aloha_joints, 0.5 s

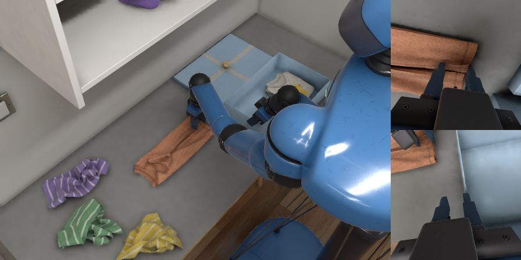R joints -19 -20 140 -9 -94 16, 376 -151 136, 46 0 -89, 0 -100 0, 28. L joints -31 41 45 0 -85 30, 578 -78 22, 0 0 -100, 0 -100 0, 40. Torso joints 696. Base. Camera -78 750 1333, 39 -48 -79, -77 -64 1
[-0.532, 0.708, 0.781, 0.001, -1.488, 0.532, 0.42, -0.325, -0.355, 2.448, -0.151, -1.633, 0.281, 0.29, 0.696, 0.000, 0.000, 0.000]

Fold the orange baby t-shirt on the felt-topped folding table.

[-0.530, 0.713, 0.760, 0.000, -1.472, 0.530, 0.42, -0.325, -0.354, 2.448, -0.151, -1.633, 0.281, 0.29, 0.696, 0.000, 0.000, 0.000]
